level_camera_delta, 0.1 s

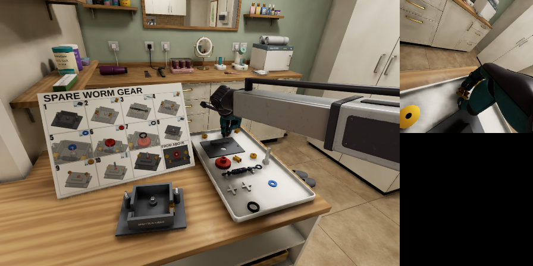R 138 437 779, 0 100 0, 55 0 84, 25, tips 15 27 122, 24 68 123, 7 67 122, -9 32 79, -18 32 70. Base. Camera 1297, 2 50 87, 100 -4 0

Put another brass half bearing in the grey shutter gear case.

R500500500500500500492t500505500i500496500m499496500r500500499l501500500
